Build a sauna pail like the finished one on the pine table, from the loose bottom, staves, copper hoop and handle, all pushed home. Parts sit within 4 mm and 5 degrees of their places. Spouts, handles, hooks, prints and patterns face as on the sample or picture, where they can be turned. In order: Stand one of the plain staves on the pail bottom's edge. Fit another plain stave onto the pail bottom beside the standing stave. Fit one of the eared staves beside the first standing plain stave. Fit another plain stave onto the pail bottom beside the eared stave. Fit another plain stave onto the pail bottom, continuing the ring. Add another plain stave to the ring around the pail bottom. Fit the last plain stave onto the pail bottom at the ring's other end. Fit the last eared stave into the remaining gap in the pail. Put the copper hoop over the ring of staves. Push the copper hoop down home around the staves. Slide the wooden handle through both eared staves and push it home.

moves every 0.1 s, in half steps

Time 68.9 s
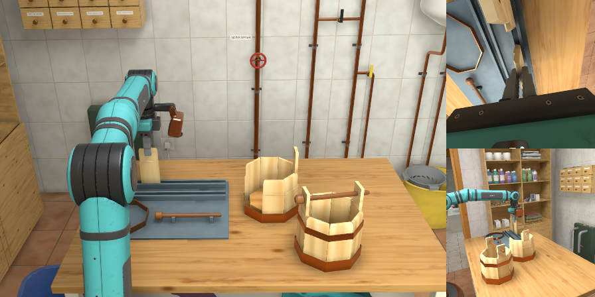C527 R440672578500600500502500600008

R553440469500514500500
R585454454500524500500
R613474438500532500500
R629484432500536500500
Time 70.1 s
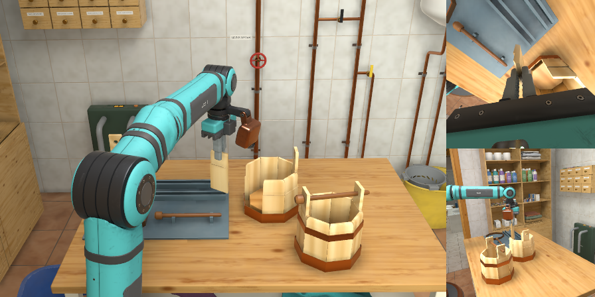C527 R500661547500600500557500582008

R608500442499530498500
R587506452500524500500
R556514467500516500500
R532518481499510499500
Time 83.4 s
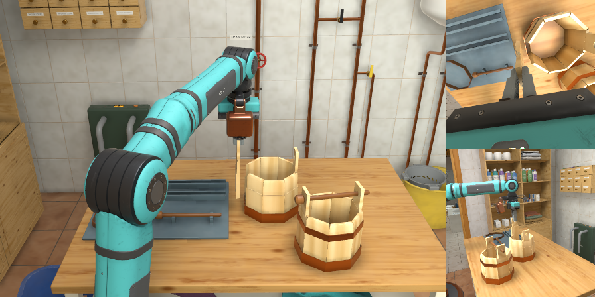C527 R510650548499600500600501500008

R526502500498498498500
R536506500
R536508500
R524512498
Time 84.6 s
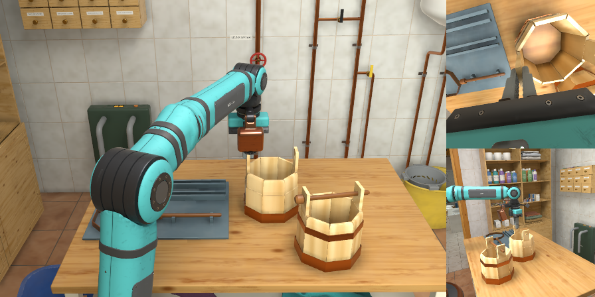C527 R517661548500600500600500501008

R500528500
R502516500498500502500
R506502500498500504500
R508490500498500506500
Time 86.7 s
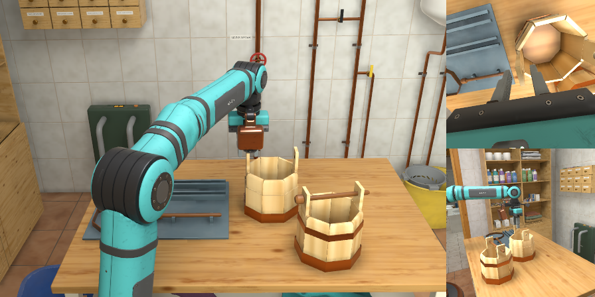C527 R517659548500600499600500501035

R494400498500500500495
R482388498500496500500
R464398496500492500500
R436434495500484500500
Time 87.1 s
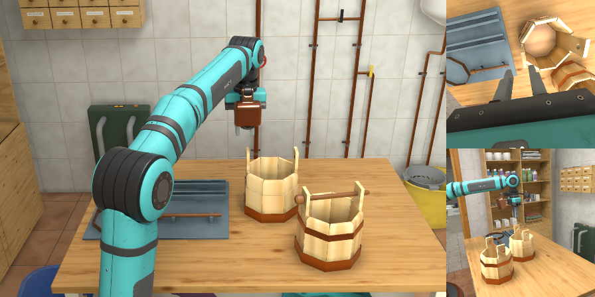C527 R514641548500600499600500504030

R410472493500476500500
R386516494500470500500
R370546492500464500500
R366570493500464500500
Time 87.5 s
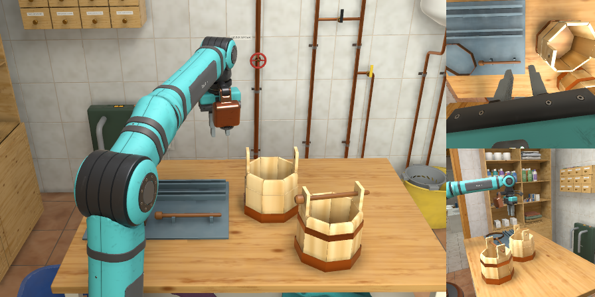C527 R495644547500600499598500522030

R367580492502464500500
R372588492501466502500
R377594493501466503500
R379598493499466502500
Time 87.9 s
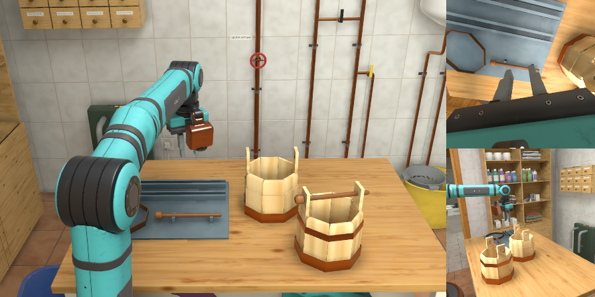C527 R472660547500600500591500542030

R381600494500466500500
R380600494500468500500
R382598494502468501500
R389592492502470501500
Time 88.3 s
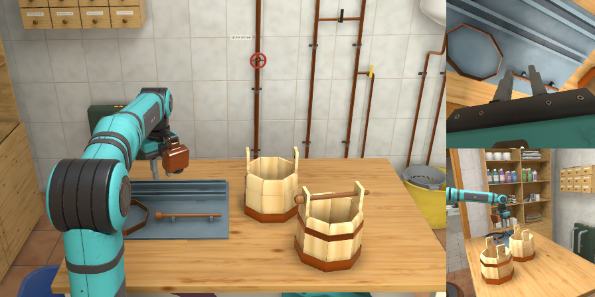C527 R452678546501600500581500559030

R400584494502472501500
R419570493499478502500
R440556497499484502500
R466540496
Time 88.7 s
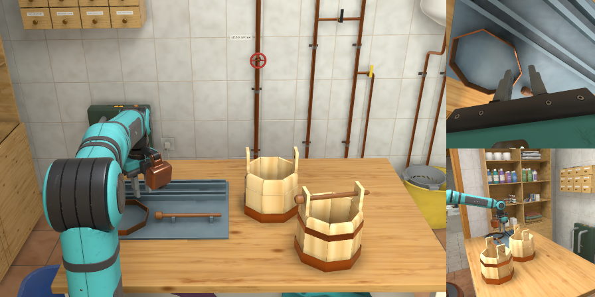C527 R438691545501600499572500569030

R484530499501496501500
R494516497
hold
hold
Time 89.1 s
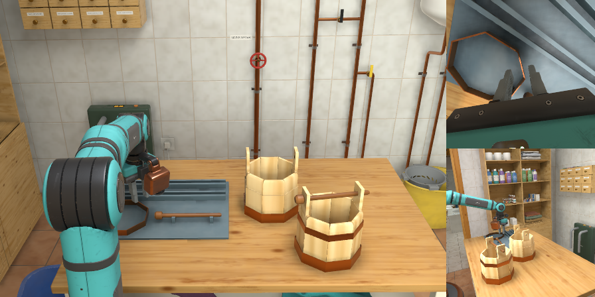C527 R437694545500600500572500570030

R501498499
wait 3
R503498497
hold
R504498499
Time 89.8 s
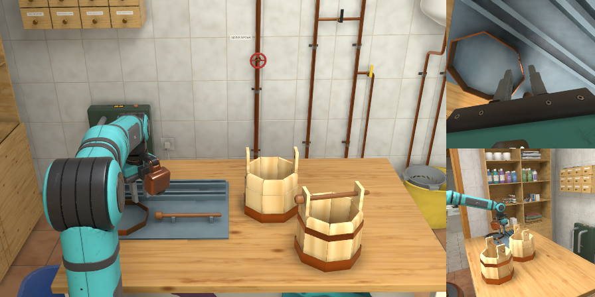C527 R437694545500600500572500570030

hold
hold
hold
R499512499
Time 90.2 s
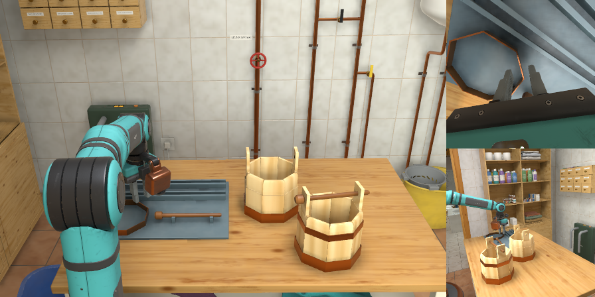C527 R437694545500600500572500570030

R497528500
R499538501
R499536501
R501522499
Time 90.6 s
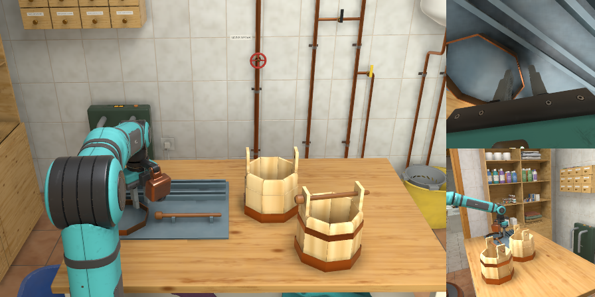C527 R437700546500600500572500570030

R500510497500500500470
hold
hold
hold
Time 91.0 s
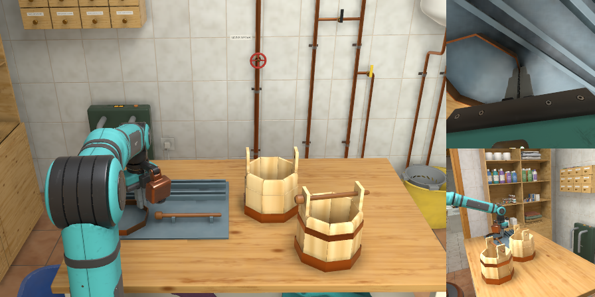C527 R437701545500600500572500570002

R501494499
R501480499
R504462499
R523432503500494500500
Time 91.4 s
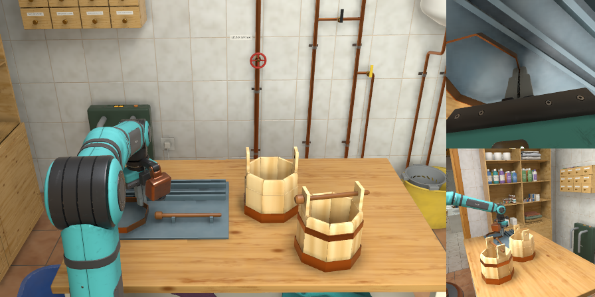C527 R437698546500600500572500570002

R548408508500488500500
R582392516500480500500
R604390522500476500500
R616392524500474500500
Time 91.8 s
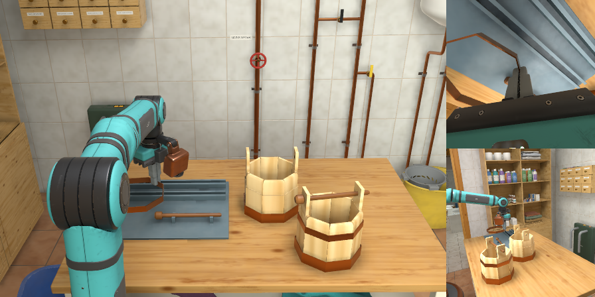C527 R451680549500600500562500578002

R620394525500474500500
R622394525500472500500
R625396524500472500500
R628402525500470500500
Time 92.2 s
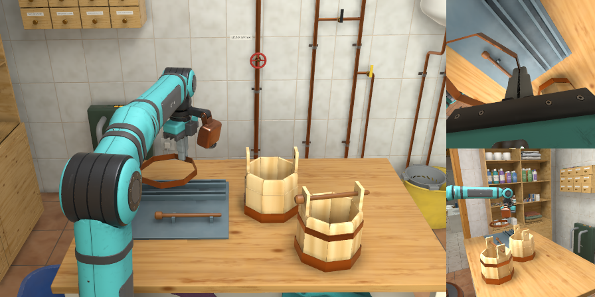C527 R472662553500600500548500588002

R633410527500470500500
R639422529500468500500
R644434530499468498500
R648448531499466498500
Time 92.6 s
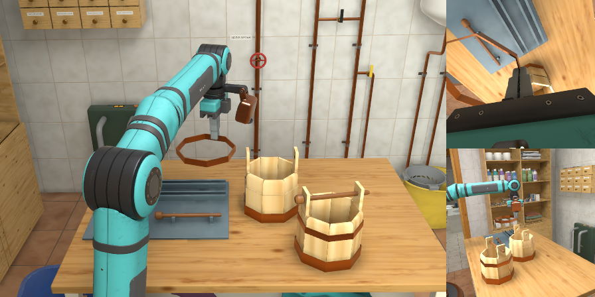C527 R497649559500600500530500595002

R653460532499466498500
R653476531500464500500
R649488531500466500500
R630502526500470500500
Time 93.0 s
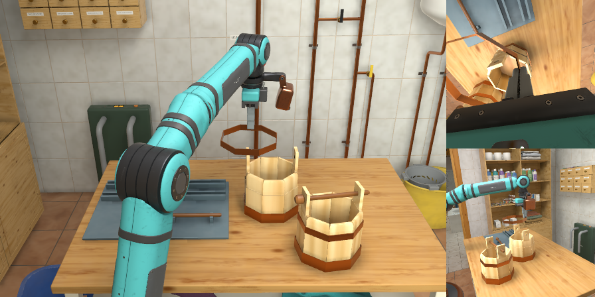C527 R523645564499600500509500600002

R605510522500476498500
R567520513500484498500
R536522507
R512518502
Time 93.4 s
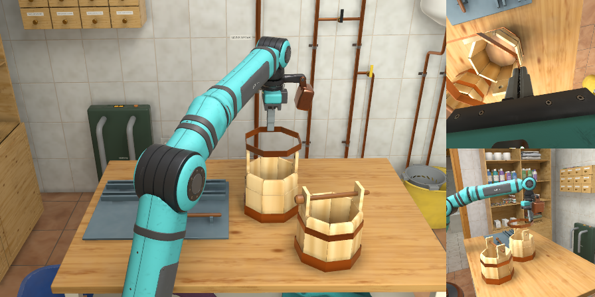C527 R535649567500600500500500600002

hold
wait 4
R496494498
hold
hold
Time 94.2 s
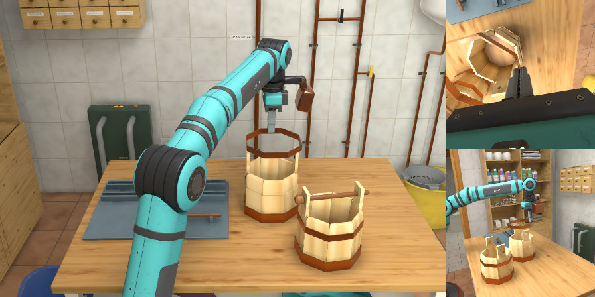C527 R535649567500600500500500600002

R496496498
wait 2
R494506498496498500500
R492516498
R494528498496500500500
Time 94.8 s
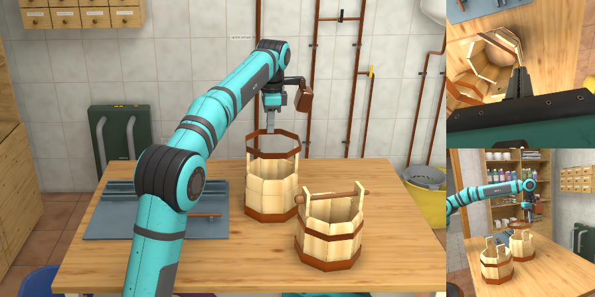C527 R535651567500600499500501600002

R496532498
R498544498
R498558498
R498566498
